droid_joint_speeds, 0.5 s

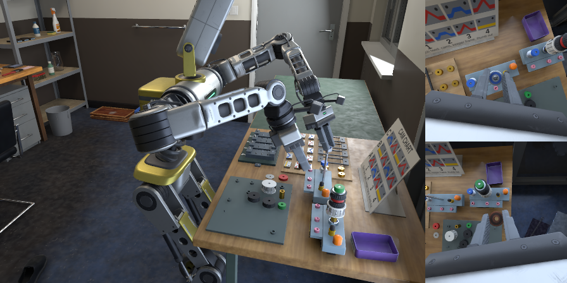R joints 131 67 -114 120 -86 72 38, 447 -252 280, 45 12 -88, 26 -96 0, 25. L joints 117 26 -117 102 -91 52 51, 510 42 201, 42 -22 -88, -47 -88 0, 25. Torso joints 357. Base. Camera 472 -1044 703, -29 86 -43, 95 32 -2

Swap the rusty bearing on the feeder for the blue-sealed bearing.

[0.00, -0.01, 0.00, -0.01, 0.00, 0.00, 0.00, 0.88, -0.07, 0.00, -0.05, 0.02, -0.11, -0.06, 0.07, 0.88, -0.001, 0.000, 0.000, 0.000]
